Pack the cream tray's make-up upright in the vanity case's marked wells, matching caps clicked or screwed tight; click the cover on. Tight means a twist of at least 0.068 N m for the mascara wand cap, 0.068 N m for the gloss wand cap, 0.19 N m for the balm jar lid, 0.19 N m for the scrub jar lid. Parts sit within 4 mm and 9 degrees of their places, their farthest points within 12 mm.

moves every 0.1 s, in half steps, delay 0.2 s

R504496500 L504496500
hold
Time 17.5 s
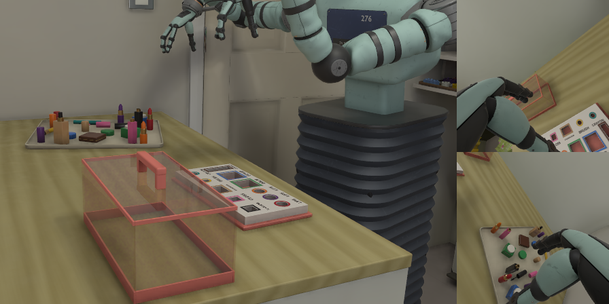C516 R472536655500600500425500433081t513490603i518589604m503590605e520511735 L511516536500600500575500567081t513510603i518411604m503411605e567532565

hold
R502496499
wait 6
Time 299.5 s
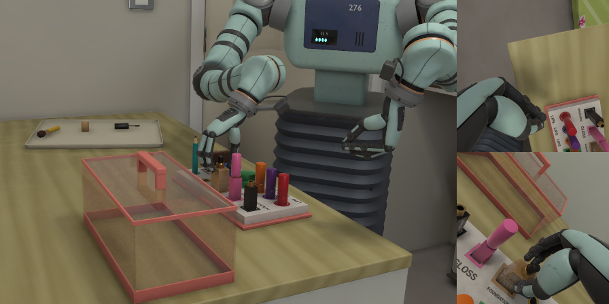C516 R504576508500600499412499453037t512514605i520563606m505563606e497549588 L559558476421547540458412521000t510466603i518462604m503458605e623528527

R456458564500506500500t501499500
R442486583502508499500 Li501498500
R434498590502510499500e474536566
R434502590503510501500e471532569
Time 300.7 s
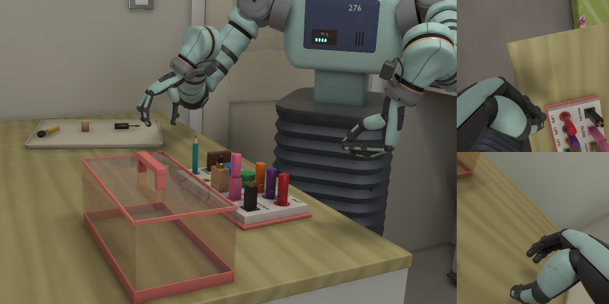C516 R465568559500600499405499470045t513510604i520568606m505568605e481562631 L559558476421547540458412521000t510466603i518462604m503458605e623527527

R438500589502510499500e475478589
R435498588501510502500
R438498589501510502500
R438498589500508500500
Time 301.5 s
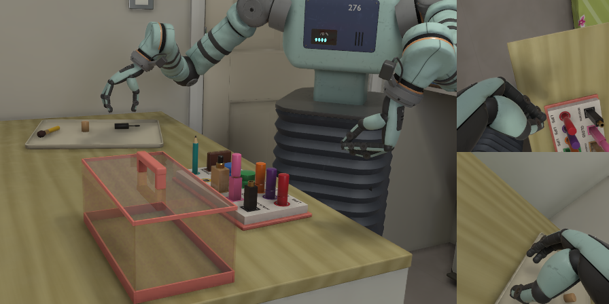C516 R436568598500600499402500482045t513510604i520568606m505568605e476552670 L559558476421547540458412521000t510466603i518462604m503458605e623527527

R437498587501508502500
R438498589500508500500
R440498588500510500500
R440498588501510502500
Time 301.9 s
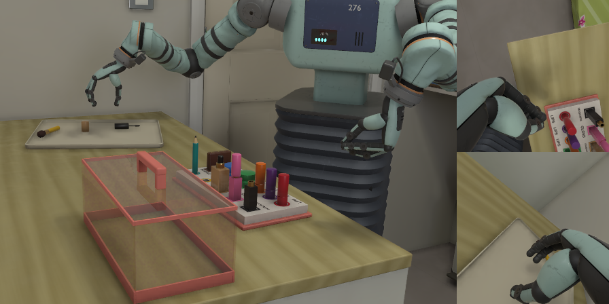C516 R421569617501600499401500489045t513510604i520568606m505568605e480547682 L559558476421547540458412521000t510466603i518462604m503458605e623527527

R440500588501508502500
R444504582501508502500
R462520558501506502500
R480532531503504501500
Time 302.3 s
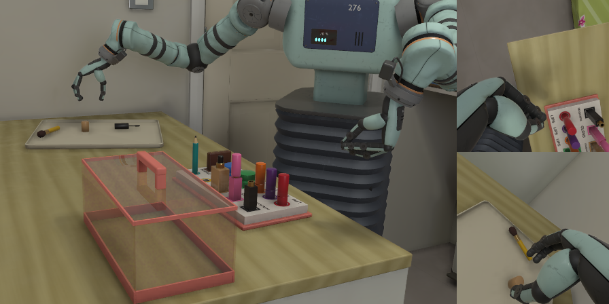C516 R407570636500600499400500495045t513510604i520568606m505568605e482544688 L559558476421547540458412521000t510466603i518462604m503458605e623527527

R494524513
hold
hold
hold
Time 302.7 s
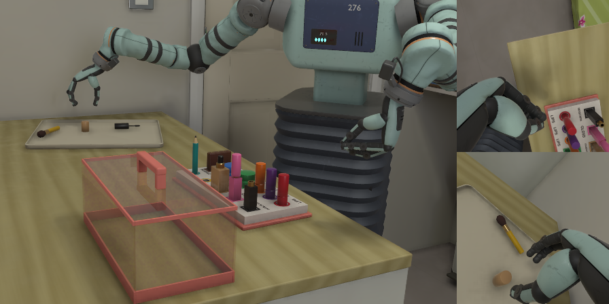C516 R404575640500600500400500497045t513510604i520568606m505568605e483545688 L559558476421547540458412521000t510466603i518462604m503458605e623527527

hold
hold
R502496499
R503496497
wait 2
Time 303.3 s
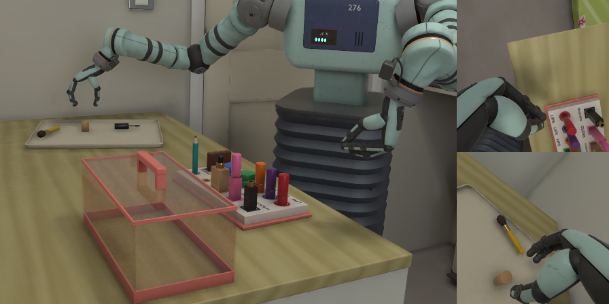C516 R405575639500600500400500497045t513510604i520568606m505568605e483546688 L559558476421547540458412521000t510466603i518461604m503458605e623527527

hold
R501518502t500506500i500494500m500495500
R500540500498500501500t500512500i500489500m500489500
R500552500t500512500i500488500m500488500
R503554501t500511500i500494500m500489500
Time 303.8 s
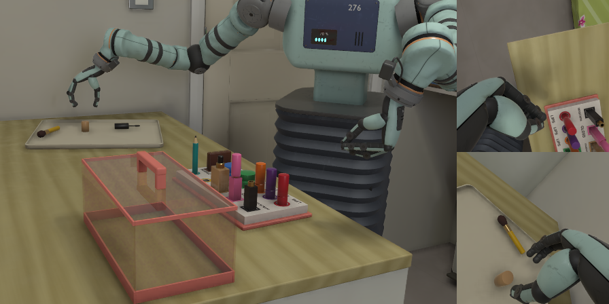C516 R404578639500600500400500497040t513513605i520565606m505566605e484547687 L559558476421547540458412521000t510466603i518461604m503458605e623527527

R503542501t500503500i500493500m500495500
R503524501t500503500m500496500 Li500499500
R503508501t500501499i499497499m500500499
Rt500505498m500499499
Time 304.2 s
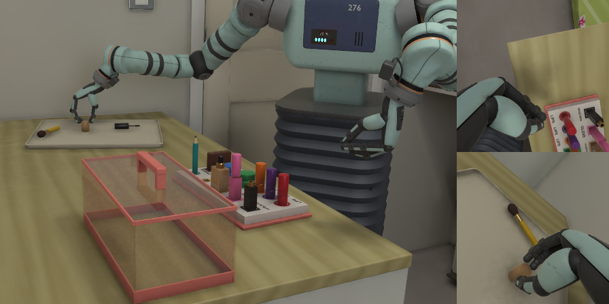C516 R404589639500600500400500497019t513523605i520555606m505554605e487551686 L559558476421547540458412521000t510466603i518461604m503458605e623527527

hold
Rt500506499i500497500m500497500
R503494501i500496499
R504472499
